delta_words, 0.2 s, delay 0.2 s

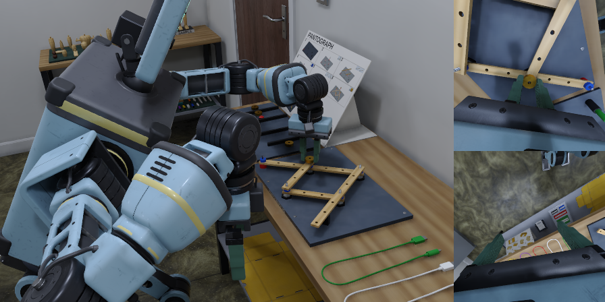R -21 513 613, 0 100 -1, 3 1 100, 110. L 184 686 1190, 0 100 0, -92 0 40, 25. Base. Camera 744, -4 48 88, 100 8 0

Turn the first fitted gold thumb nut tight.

R right 0 L down 3 ccw 2 close 25 B500500500
